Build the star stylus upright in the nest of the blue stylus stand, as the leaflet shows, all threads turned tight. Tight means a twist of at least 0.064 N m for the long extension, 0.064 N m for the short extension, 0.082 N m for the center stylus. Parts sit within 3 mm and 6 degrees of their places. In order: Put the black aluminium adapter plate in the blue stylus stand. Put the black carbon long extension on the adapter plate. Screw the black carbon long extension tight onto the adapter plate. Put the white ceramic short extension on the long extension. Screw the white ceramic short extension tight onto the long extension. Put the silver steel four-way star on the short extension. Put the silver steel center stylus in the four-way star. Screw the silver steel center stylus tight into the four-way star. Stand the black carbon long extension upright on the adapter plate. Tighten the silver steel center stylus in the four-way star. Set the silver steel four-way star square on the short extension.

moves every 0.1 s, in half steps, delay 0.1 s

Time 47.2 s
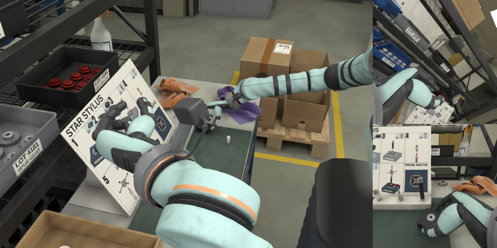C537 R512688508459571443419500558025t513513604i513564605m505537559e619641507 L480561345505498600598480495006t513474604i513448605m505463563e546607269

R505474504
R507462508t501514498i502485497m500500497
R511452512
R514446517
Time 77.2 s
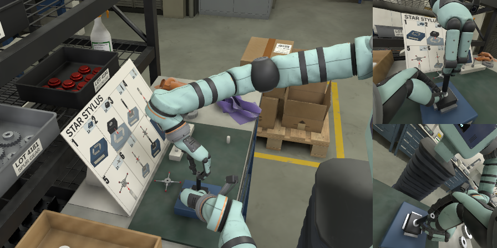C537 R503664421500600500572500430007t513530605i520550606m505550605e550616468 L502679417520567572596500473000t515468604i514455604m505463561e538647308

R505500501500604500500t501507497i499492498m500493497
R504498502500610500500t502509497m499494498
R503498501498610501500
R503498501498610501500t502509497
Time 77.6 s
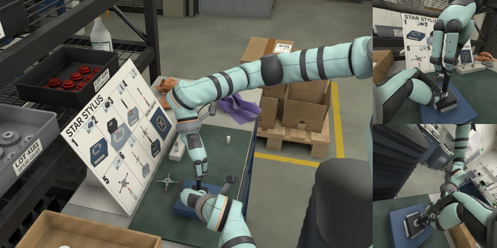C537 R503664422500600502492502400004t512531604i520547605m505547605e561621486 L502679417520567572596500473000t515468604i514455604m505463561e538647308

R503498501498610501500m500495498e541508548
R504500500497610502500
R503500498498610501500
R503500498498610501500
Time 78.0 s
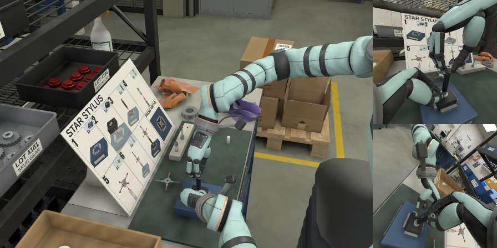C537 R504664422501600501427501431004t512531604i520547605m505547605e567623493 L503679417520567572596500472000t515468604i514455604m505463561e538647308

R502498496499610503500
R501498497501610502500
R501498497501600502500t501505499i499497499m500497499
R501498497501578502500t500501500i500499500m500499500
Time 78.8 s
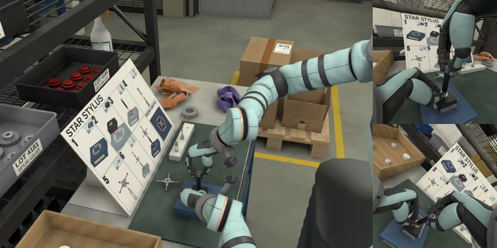C537 R504664421500600500407500537007t511529604i520548606m505549605e561630478 L503679417520567572596500472000t515468604i514455604m505463561e538647308

Rt501496500i500504500m500504500
hold
Rt500498500i500503500m500503500
R503498501500490500500
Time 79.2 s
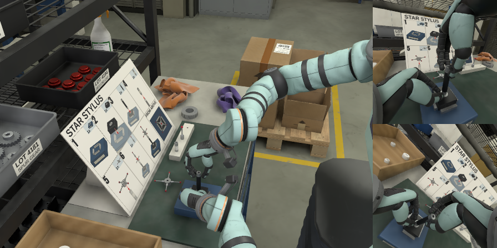C537 R504664421500600500407499537015t512525604i520552605m505553605e561630478 L503679417520567572596500473000t515468604i514455604m505463561e538647308

R503498501499468498500
R503498501499442498500
R503498501499414498500t501500500
R502498503498396501500
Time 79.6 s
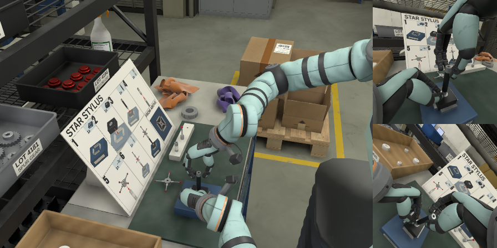C537 R504665421501600501400501506017t512525604i520554605m505554605e564627486 L503679417520567572596500472000t515468604i514455604m505463561e538647308

R502496503498390501500
R501496502497390499500
R499496503497390499500e497480511
R499496503497390499500
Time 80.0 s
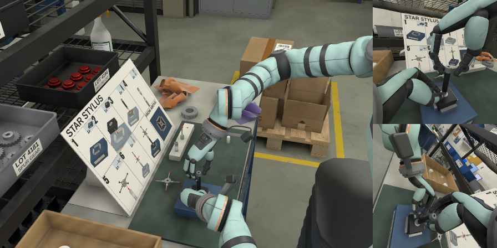C537 R504665421501600502428502430017t513525604i520554605m505554605e567621493 L503679417520567572596500473000t515468604i514455604m505463561e538647308

R498496501497390499500
R497494499497390499500
R499496498497390499500
R501496497497388499500
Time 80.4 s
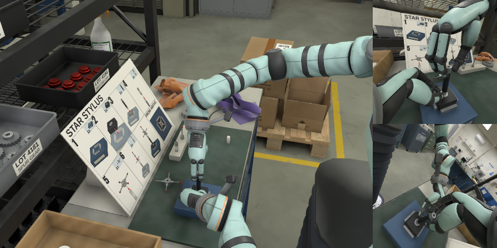C537 R504664422500600501503501400017t513525604i520554605m505554605e558619483 L502679417520567572596500473000t515468604i514455604m505463561e538648308

R502496499499388498500
R502496499500400500500t500504500i500494500m500495500
R501496497500422500500
R502496499503448501500t500504500i500494500m500495500
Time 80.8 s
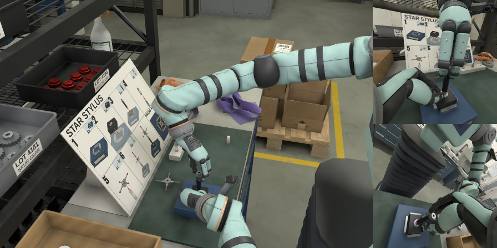C537 R503664422500600499572499431013t513526604i520552606m505552606e548614465 L502679417520567572596500473000t515468604i514455604m505463561e538648308

R503496501503476501500t500504500i500494500m500495500
R503496501502504499500t500504500i500499499m500495499
R503498501500532500500t500501500i500498499m500499499
R502498503500560500500t500504498i499496498m500498498
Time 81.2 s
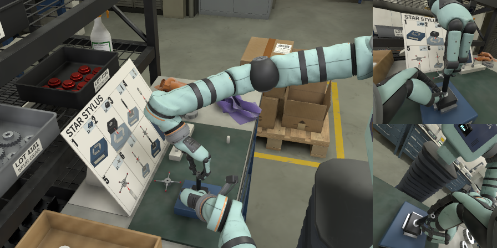C537 R503664421500600500579500439006t513529605i521548606m505547606e548614465 L502679417520567572596500473000t515468604i514455604m505463561e538648308

R504498502500588500500t501508497i499494498m500498498
R504498502500604500500t501511496i498493498m500496498
R504498502500610500500t502510497
R504498502498610501500m500495498
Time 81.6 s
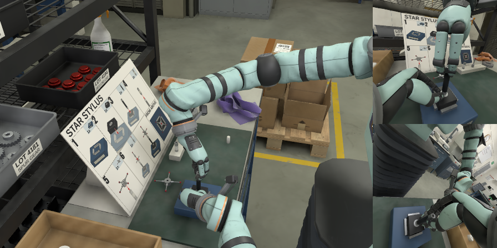C537 R503664422500600501523501403004t512531604i520546605m505548605e558619483 L502679417520567572596500473000t515468604i514455604m505463561e538648308

R503498501498610501500
R504500500498610501500
R504500500498610501500
R503500498498610501500e511508507
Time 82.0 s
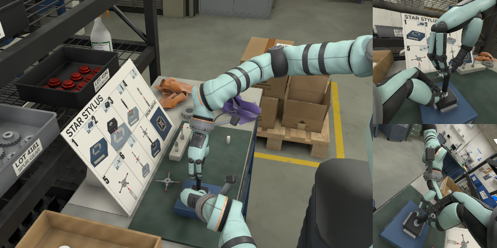C537 R504664422501600501435501424004t512531604i520547605m506548605e566618494 L503679417520567572596500473000t515468604i514455604m505463561e538648308

R503500498498610501500
R503500498500610500500
R502500496500610500500
R501500497501600502500t502505499i499497499m499497499
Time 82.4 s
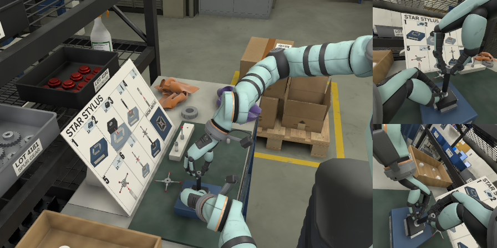C537 R504664421501600499401501487004t512531604i520546605m506548605e563623488 L503679417520567572596500473000t515468604i514455604m505463561e538647308

R501500497501578502500t500501500i500499500m500499500
R502498499503542501500t500499500i500501500m500501500
R502498499503492501500t500499500i500502500m501502500
R503500501502446499500t501498500i500503500m500503500
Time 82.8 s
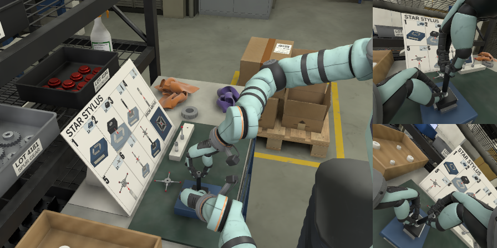C537 R504664421500600499405500531006t511529604i520547606m506549605e560625482 L503679417520567572596500472000t515468604i514455604m505463561e538647308

R504500502500414500500t501497500i500503500m500503500
R502498503498396501500t500496500i500505500m500505500
R502498503500390500500t500498500i500503500m500505500
R501496502499390498500i500504500m500503500
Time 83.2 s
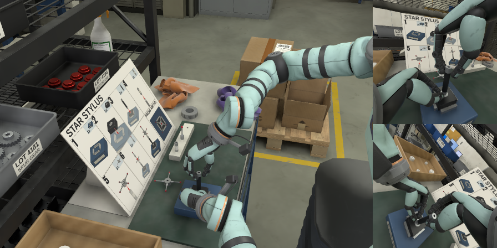C537 R504665421501600501406501465013t512526604i520551606m506553605e566620493 L503679417520567572596500473000t515468604i514455604m505463561e538647308

R499496503497390499500t500499500m500501500
R497494502496392500500e490496490
R498496501497392499500m500499500
R500496500497390499500t501499500
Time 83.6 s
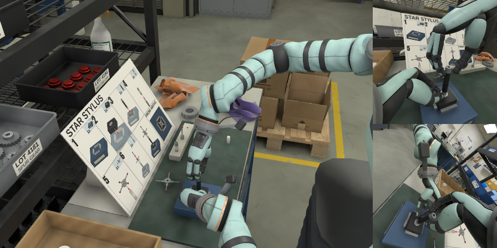C537 R504665422500600501462501407017t512525604i520554606m506555605e563618491 L503679417520567572596500473000t515468604i514455604m505463561e538647308

R499494498497390499500
R501496497499390498500
R501496497502388499500
R501496497502398499500t500504500i500494500m500495500
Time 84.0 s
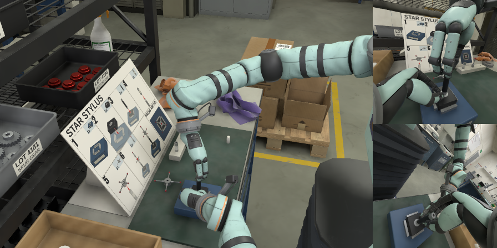C537 R503664422500600500544500410017t513525604i520554606m506554605e552615474 L502679417520567572596500473000t515468604i514455604m505463561e538647308

R502496499502422499500
R502496499502450499500t500504500i500494500m500495500
R503496501502476499500t500504500i500493499m500495500
R504496502501504502500t500504500i500499499m500495500
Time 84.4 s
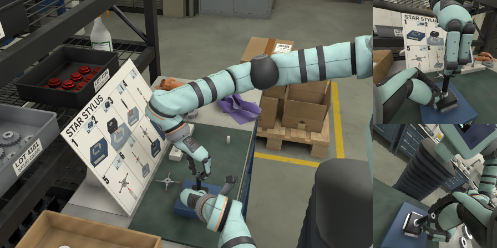C537 R503664421500600499582499443009t513528604i520549606m506549605e547612462 L502679417520567572596500473000t515468604i514455604m505463561e538648308

R504498502501532502500t500504500m499500500
R502498503502560499500t500503499i499497499m499498499
R502498503502586499500t501507498i499494499m499497498
R504498502500604500500t501509496i498492498m500494497
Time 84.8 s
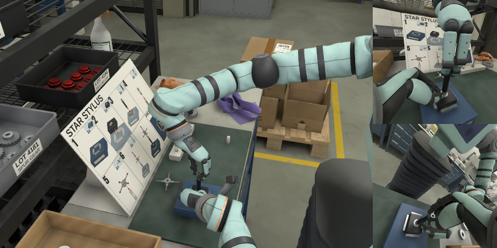C537 R503664421500600501552501415005t512530604i521547605m505548605e552615474 L502679417520567572596500473000t515468604i514455604m505463561e538648308

R504498502498610501500
R504498502498612501500t502510497m500494498e554506582
R503498501498612501500
R504500500498610501500
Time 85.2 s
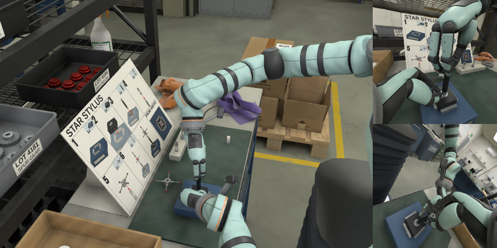C537 R504664422500600502481502402003t512531604i520547605m505547605e563617491 L503679417520567572596500473000t515468604i514455604m505463561e538647308

R504500500498610501500i499493498 Lm500500499
R504500500498610501500e512510509
R503500498498610501500
R502500496498610501500
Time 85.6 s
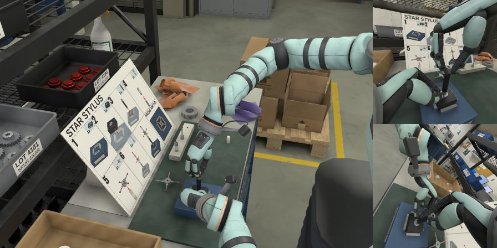C537 R504664422501600501415502448003t512532604i521546606m505547606e565617494 L503679417520567572596500472000t515468604i514455604m505463561e538647308

R502500496499612503500
R501500497501600502500t502505498i499497499m500497498
R501498497501578502500t500501500i499500500m500499500
R501498497501552502500t500499500i500501500m500501500
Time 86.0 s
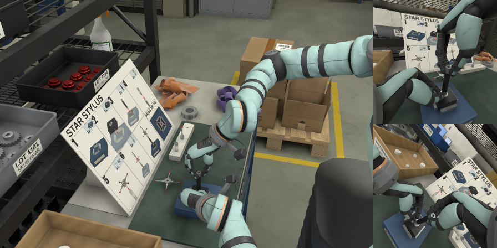C537 R504664421501600499402501522003t511531604i521545606m505547605e559621483 L503679417520567572596500473000t515468604i514455604m505463560e538647308

R502500499501524502500t500499500i500502500m500502500
Rt501499500i500503500m500503500
Rt501498500i500504500m500503500
Rt501494500i501509500m500506500
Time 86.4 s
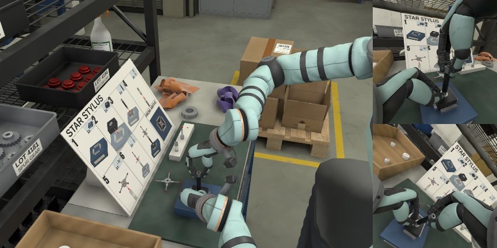C537 R504665421500600500407500537008t511529604i521548606m505550606e558622480 L503679417520567572596500473000t515468604i514455604m505463560e538647308

Rt501495500i500507500
Rt501497500i499504500m500503500
R501496502500498500500
R501496502500480500500
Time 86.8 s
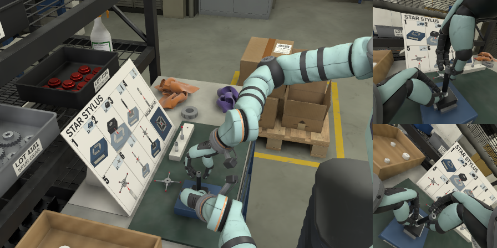C537 R504665421500600500407500537018t512524604i521555606m505555606e558622480 L503679417520567572596500473000t515468604i514455604m505463560e538647308

R503498501500456500500
R503498501499426498500
R503498501499402498500
R504496502500392500500
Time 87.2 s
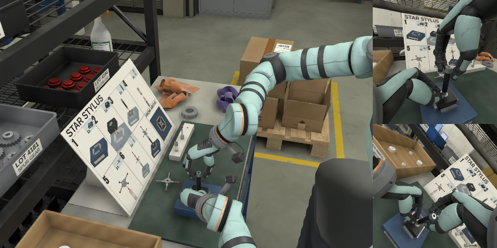C537 R504665421501600500400501496018t512524604i520555606m505555606e563620490 L503679417520567572596500472000t515468604i514455604m505463560e538647308

R502496503498390501500
R499496503497390499500
R497494502497390499500
R498494501497392499500
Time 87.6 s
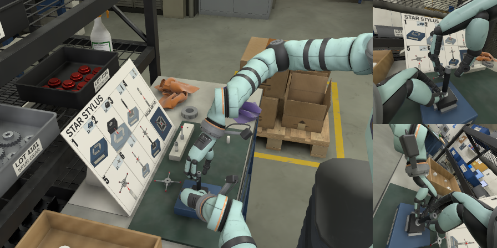C537 R504665422501600502436502423018t512524604i520554606m505555606e565614494 L503679417520567572596500473000t515468604i514455604m505463560e538647308

R497494499497390499500
R499496498497388499500
R501496497496390498500
R501494497499390498500
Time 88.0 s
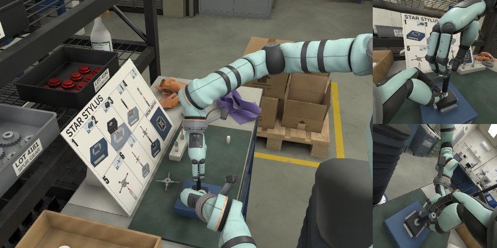C537 R504665422500600501514501401018t512524604i520554606m505555606e556615482 L502679417520567572596500473000t515468604i514455604m505463560e538647308

R501494497500392500500t500502500i500497500m500497500
R501496497500410500500t500505500i500494500m500494500
R502496499502434499500
R503496501502462499500t500505500i500494500m500494500
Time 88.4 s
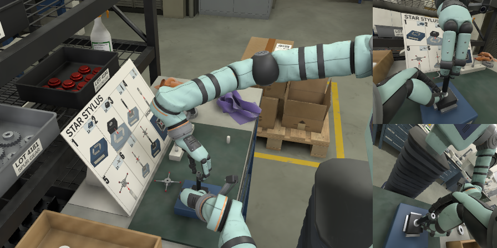C537 R503664421500600499576500435012t512527604i520551606m505551606e548612464 L502679417520567572596500472000t515468604i514455604m505463560e538648308

R503496501502488499500t500505500i500494500m500494500
R503498501503518501500m500499499
R503498501501546502500t500503498i499497498m500498498
R504498502500574500500t501508497i499496498m500496497
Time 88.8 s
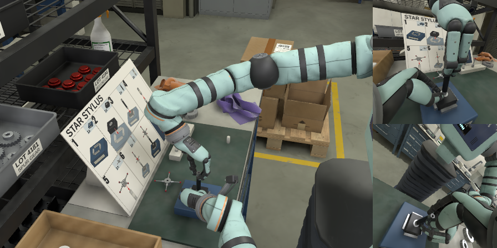C537 R503664421500600501576500435006t512529605i521547606m505548606e549612467 L502679417520567572596500473000t515468604i514455604m505463560e538648308

R502500503500598500500t502511495i498495497m500495497
R502498503498608501500t502511496i499496498e550514596
R504498502498610501500t502510497m499495498
R504498500498610501500t502509497
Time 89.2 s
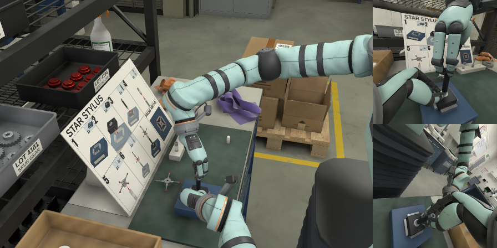C537 R503664422500600501513501401004t512531604i520547605m506548605e559615487 L502679417520567572596500473000t515468604i514455605m505463560e538648308

R504498500498610501500m499494498
R504498500498610501500
R503498498498610501500e513494518
R505500497498610501500
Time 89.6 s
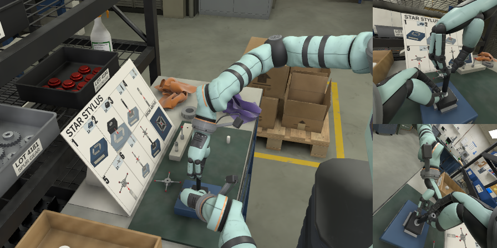C537 R504664422501600502435502424003t512532604i520547605m505548605e564612495 L502679417520567572596500473000t515468604i514455605m505463560e538648308

R503498498498610501500
R501498497499612503500
R501498497501608502500t502506498m500496498
R501498497501590502500t501502499i499498499m500499499
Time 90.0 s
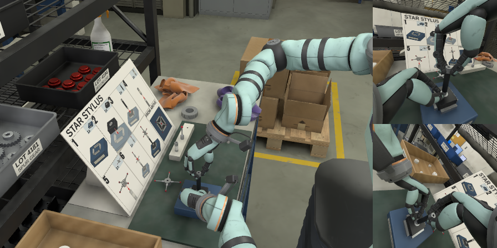C537 R504665421501600500400501498003t512532603i521547605m505547605e560616487 L503679417520567572596500473000t515468604i514455604m505463560e538648308

R501498497501562502500t500499500i500501500m500501500
R502498499501516502500i500502500m500502500
R502498499503470501500t500499500i500503500m500502500
R503498501500430500500t500498500i500503500m500503500
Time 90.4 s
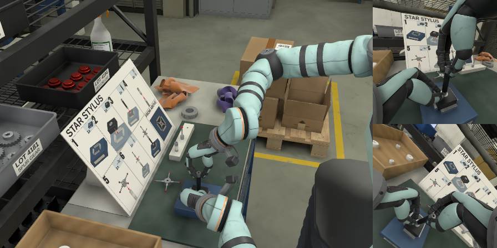C537 R504665421500600500404500527006t512530604i520548605m505549605e558617484 L502679417520567572596500472000t515468604i514455604m505463560e538648308

R502498503499402498500t500496500i500504500m500504500
R502496503500390500500m500504500
R502496503498390501500t500499500m500503500
R501496502497390499500t501499500i500502500
